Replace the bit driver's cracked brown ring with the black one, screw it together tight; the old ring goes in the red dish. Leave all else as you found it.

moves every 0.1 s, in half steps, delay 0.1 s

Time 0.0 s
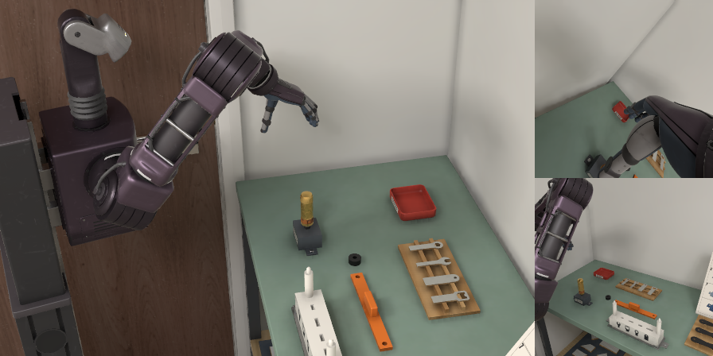C535 R500731636500600500594500534081t513490603i518589604m503590605r489590602l476588586e476661565

R497500501
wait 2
R499500502e503494504
Re504490506
hold
Re504488506
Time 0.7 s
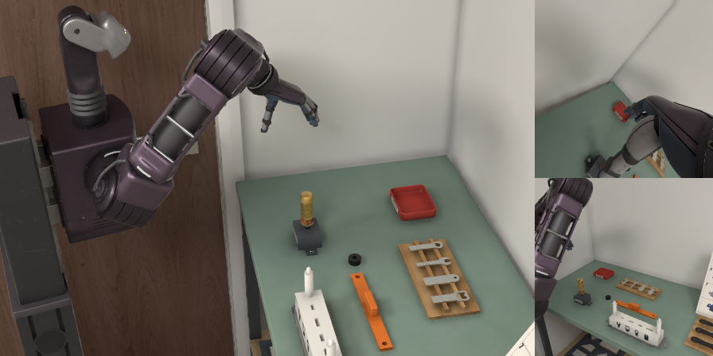C535 R500731636500600500594500534081t513490603i518589604m503590605r489590602l476588586e476660566

Re507484510
Re508482511
Re508482511
R497502501e509480513
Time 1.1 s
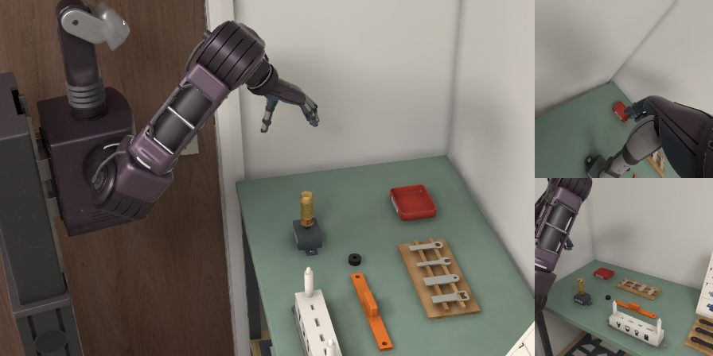C535 R500731636500600500594500534081t513490603i518589604m503590605r489590602l476588586e478657567

Re509478513
Re510478516
Re512478517
Re514476518
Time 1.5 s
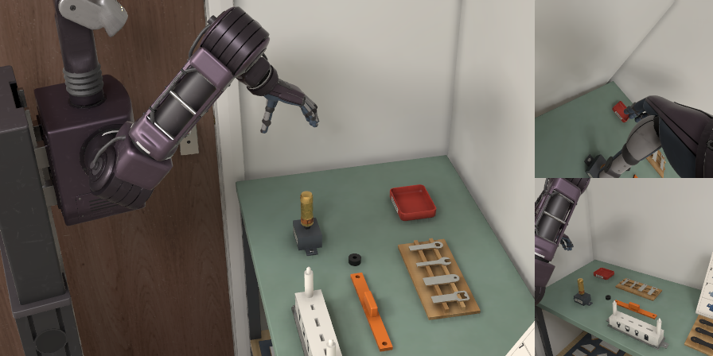C535 R500731636500600500594500534081t513490603i518589604m503590605r489590602l476588586e480652570

R499500502e513476519
Re515478520
Re518480519
Re518480519
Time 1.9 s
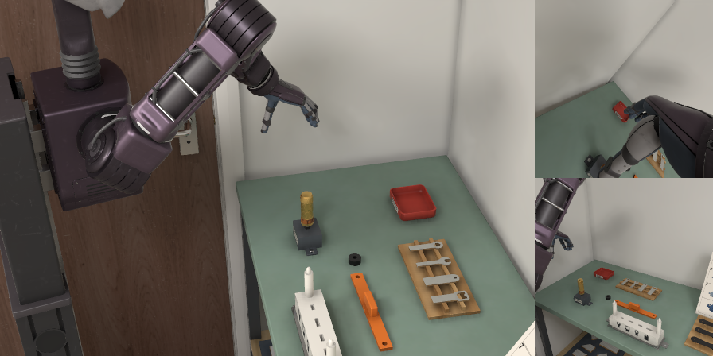C535 R500731636500600500594500534081t513490603i518589604m503590605r489590602l476588586e482647574

Re517482521
Re517482521
Re518484519
Re518486519
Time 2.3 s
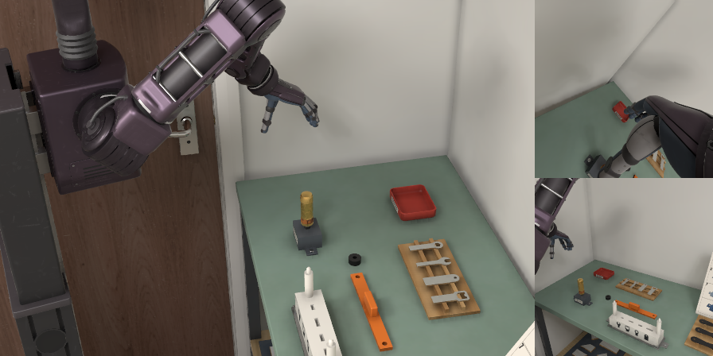C535 R500731636500600500594500534081t513490603i518589604m503590605r489590602l476588586e486643578

Re518488519
Re518488517
Re518490517
Re516490518
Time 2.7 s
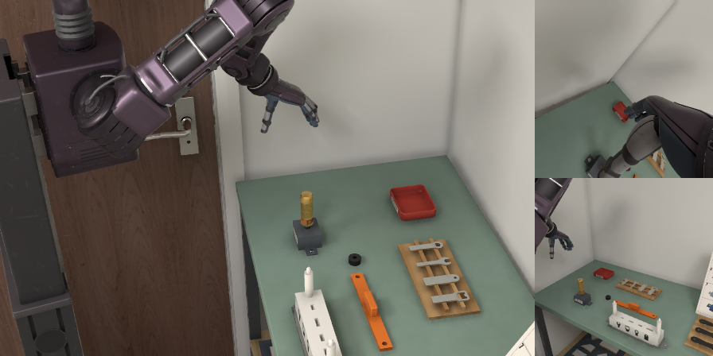C535 R500731636500600500594500534081t513490603i518589604m503590605r489590602l476588586e490640582

Re515492516
Re515492516
Re515492516
Re513494515
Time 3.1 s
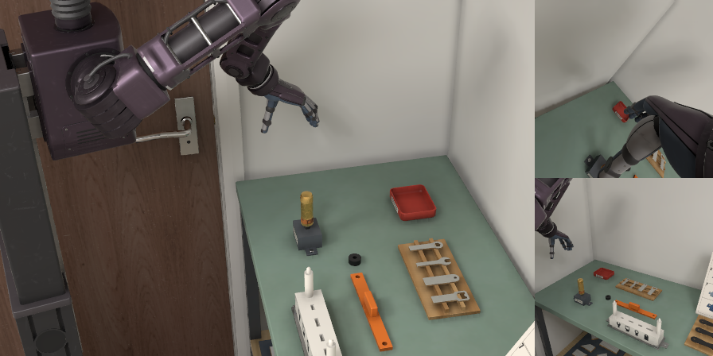C535 R500731636500600500594500534081t513490603i518589604m503590605r489590602l476588586e493638585

Re511494514
Re510494511
Re510496511
Re510496511
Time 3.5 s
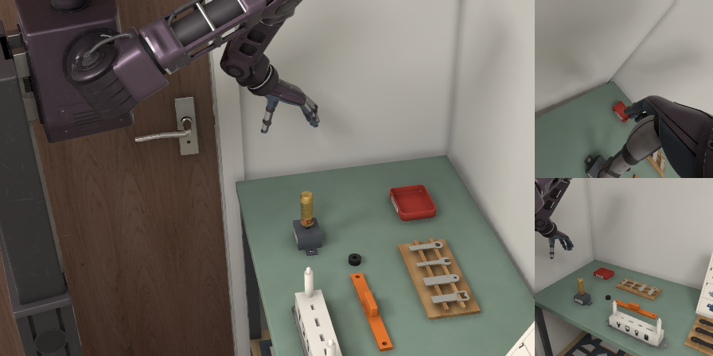C535 R500732636500600500594500534081t513490603i518589604m503590605r489590602l476588586e496636588

R497498501e507496510
Re506496507
Re504496506
Re504496506
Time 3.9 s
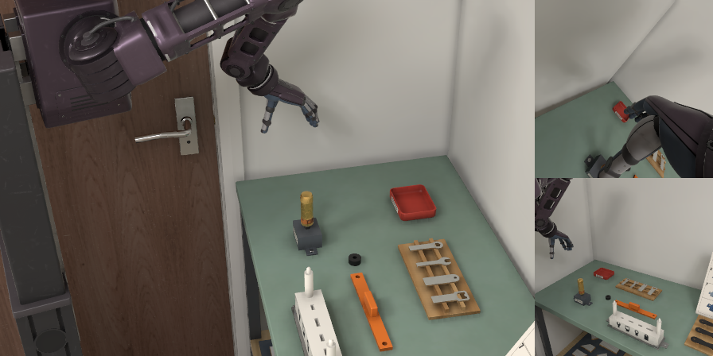C535 R500731636500600500594500534081t513490603i518589604m503590605r489590602l476588586e497636590

hold
Re502498501
Re502498501
hold
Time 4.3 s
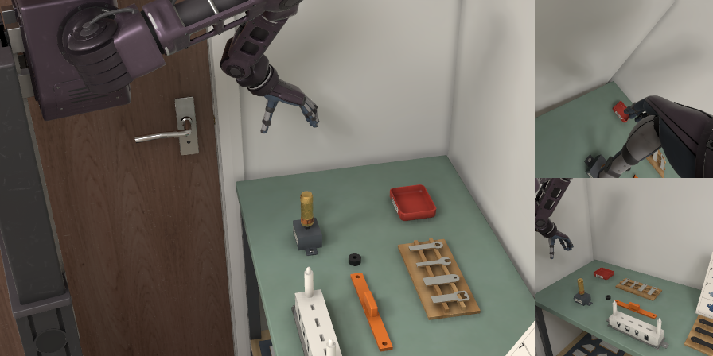C535 R500732636500600500594500534081t513490603i518589604m503590605r489590602l476588586e498635591

R497498501
Re500498500
hold
hold
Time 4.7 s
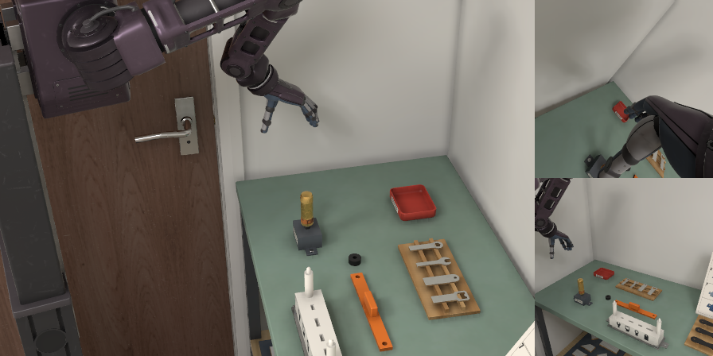C535 R500731636500600500594500534081t513490603i518589604m503590605r489590602l476588586e498635591

hold
R498498499
R502498496
R508500488501498503500e512506475
R513502477500498504500e519512454
R519506465501498507500e523516436
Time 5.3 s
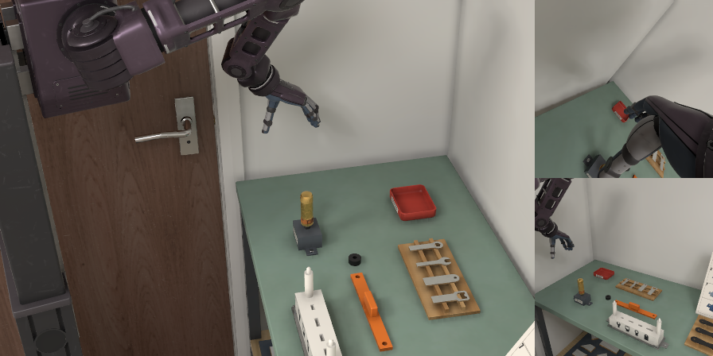C535 R501731635499600500594501534081t513490603i518589604m503590605r489590602l476588586e499635589

R526506455503496508500e524520421
R528508445503496508500e522524406
R529510434502496505500e517530393
R528510425503496504500e508536378
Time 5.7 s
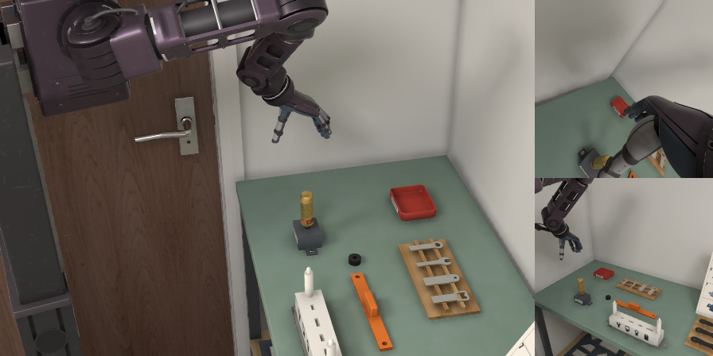C535 R506733626494600502593505536081t513490603i518589604m503590605r489590602l476588586e504639573

R529510414504496502500e497534369
R524514405504496502500e484534369
R520514401503496499500e471532367
R513512400e459534375
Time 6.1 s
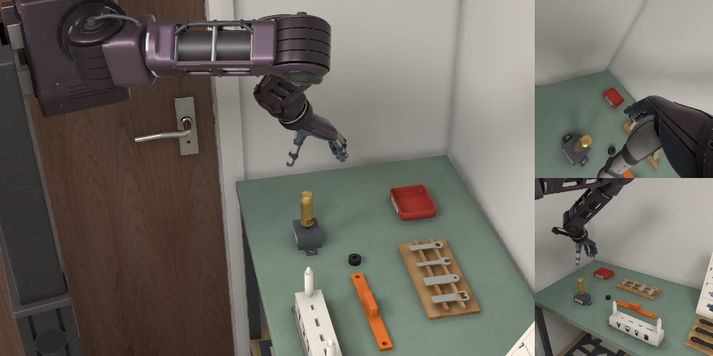C535 R513736608491600504592507540081t513490603i518589604m503590605r489590602l476588586e504647546

R507512400500498496500
R503510404499498493500e443524396
R498510409497498492500e438526407
R496508419494500493500e442516422
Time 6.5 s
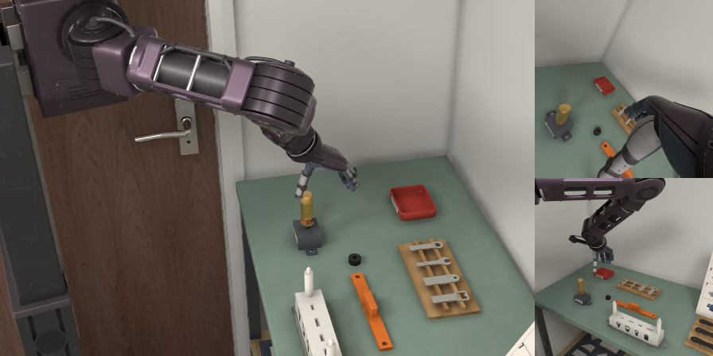C535 R515738586494600504591503541081t513490603i518589604m503590605r489590602l476588586e494653521

R494504433494500493500e448510441
R492504450495500496500e458506454
R495502464497500496500
R497500483
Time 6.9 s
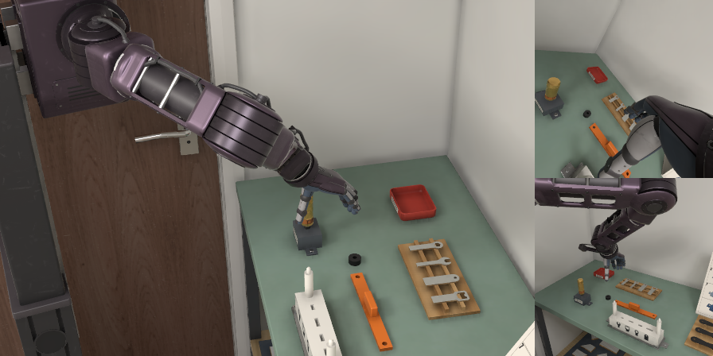C535 R514740571499600501591501542081t513490603i518589604m503590605r489590602l476588586e483656508

R498500495
hold
hold
hold
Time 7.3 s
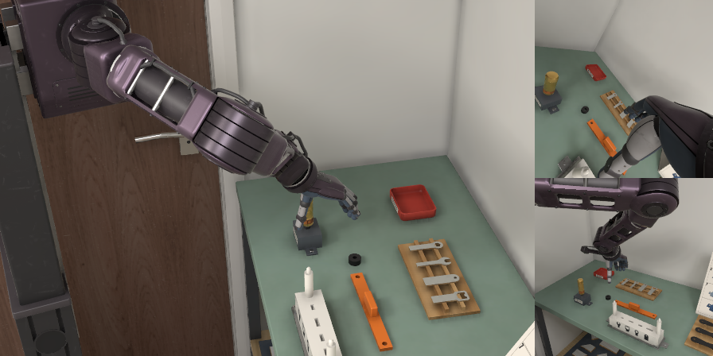C535 R514740568500600500591500542081t513490603i518589604m503590605r489590602l476588586e480656505

hold
R498498504
R497498505
hold
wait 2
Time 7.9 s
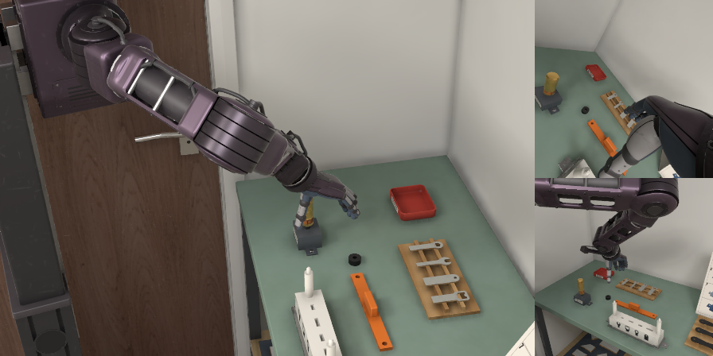C535 R514740569500600500591500542081t513490603i518589604m503590605r489590602l476588586e481656506

B500500502
B499499510
B497497523
B495494538
B493492551
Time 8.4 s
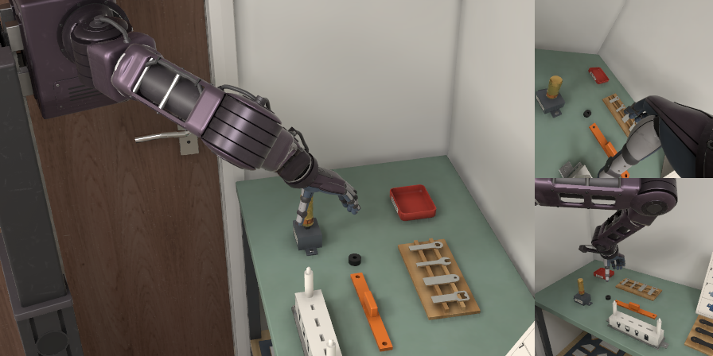C535 R515740573500600500589500546081t513490603i518589604m503590605r489590602l476588586e483656508

B492491560
R497498501 B491490568
B490490571
B490490573
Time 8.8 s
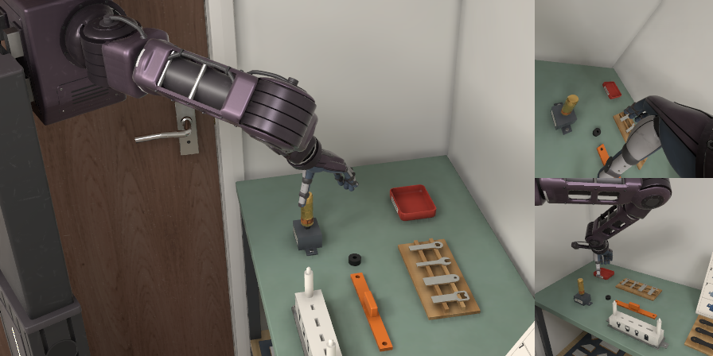C535 R515740590500600500579500562081t513490603i518589604m503590605r489590602l476588586e495656519

B491490571
B492490565
B493491557
B494493546
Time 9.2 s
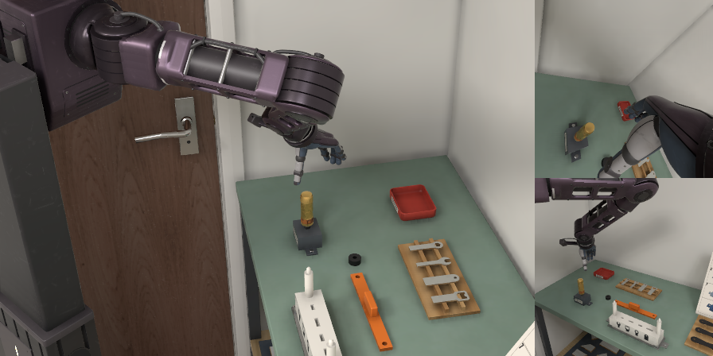C535 R511740609500600500564500577081t513490603i518589604m503590605r489590602l476588586e507656536

B495496532
B497498518
hold
hold
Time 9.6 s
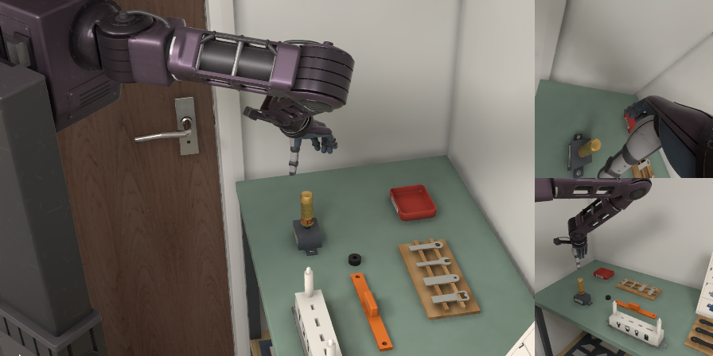C535 R508740616500600500557500582081t513490603i518589604m503590605r489590602l476588586e511656545

hold
hold
hold
hold
hold
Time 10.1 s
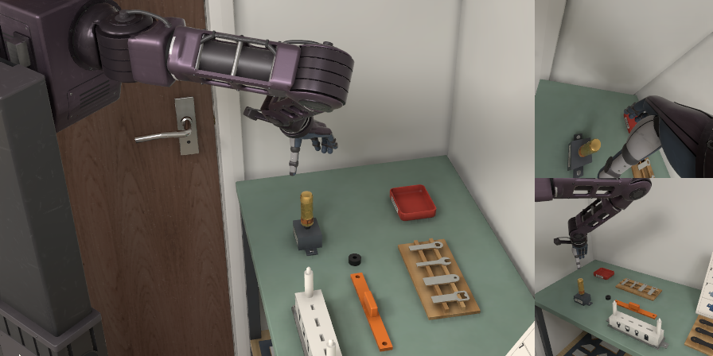C535 R509740616500600500558500582081t513490603i518589604m503590605r489590602l476588586e511656545

Rr500495501l500499500
Ri501500500m501500500r500472498l501485506
Ri502500500m502500500r501448478l504459500
Rr502452460l506447479
Rr501473458l504462462
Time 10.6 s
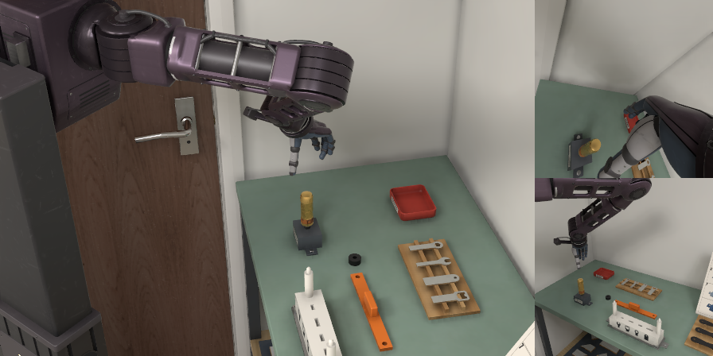C535 R509740616500600500558500582081t513490603i519589604m505590605r491549593l479560591e511656545

Rr501493476l502484465
Rr500499490l500500483
Rr500500496l501500496
R497502501500512500500t500510501i500487501m500489500r500500496l500500497
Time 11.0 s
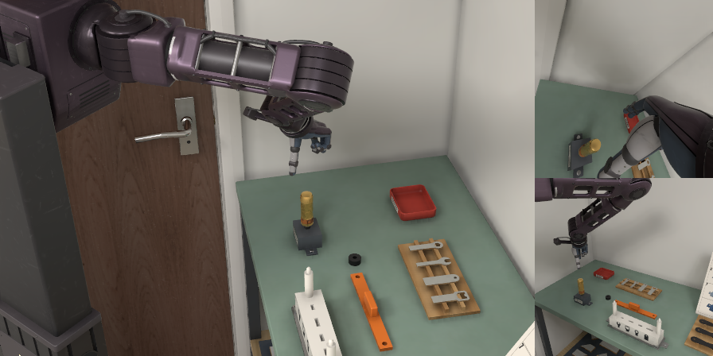C535 R509740616500600500558500582081t513489603i520589604m505590605r491534558l482533553e511656545

R497510501500536500500t500512501i500485501m500488500e500528513
R496518503498562499500t500513501i500487500m500488500l500500498e504544529
R496524503498588499500t500512500i500490500m500488500e508550563
R498524504501592498500t500512500i500490500m500488500
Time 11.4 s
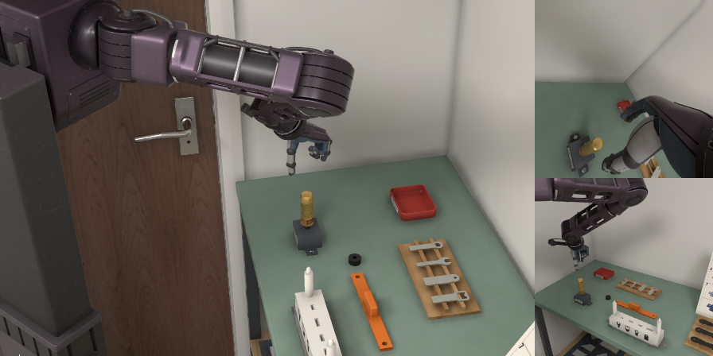C535 R509743616499600500581501559061t513502605i520574605m505577605r491534555l482533550e512661548

R497520505501574498500t500506500i500495500m500489500e507522574
R494516504500556500500t500504500i500495500m500495500e511478594
R497512501498550499500t500504500m500497500e509454608
R502510501498552499500t501513498i500493499m500495498l500500499e500456604
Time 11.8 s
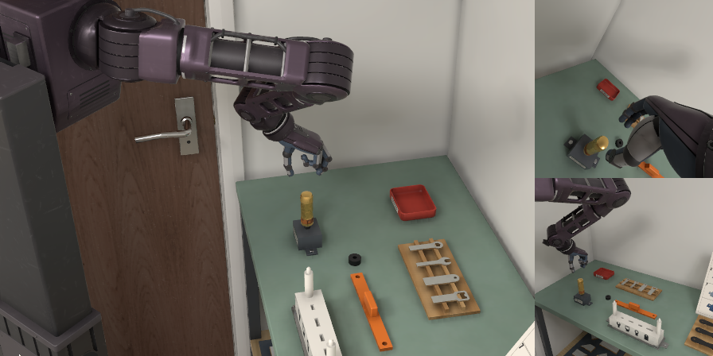C535 R508747617500600501599500510043t513510605i520566605m505566605r491534555l482533550e514664565

R501516503498570499500t500503500i500499500m500499500e488474605
R499522502498588499500e484490592
R497520501500582500500l501500500e483506565
R497514501500558500500e488504539
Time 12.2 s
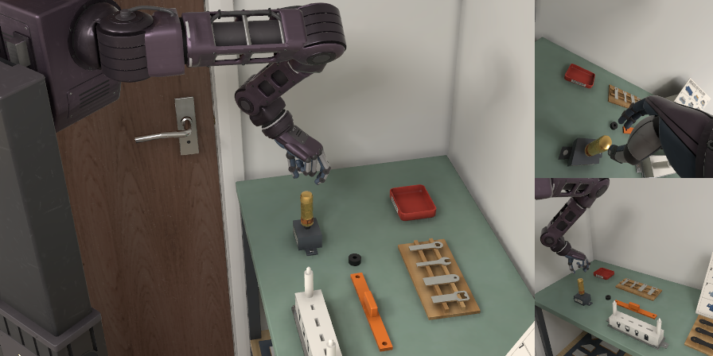C535 R509751617500600500590500457036t513515604i520564605m505564605r491534555l482533550e512659587

R498506499500530500500e492502521
hold
hold
hold
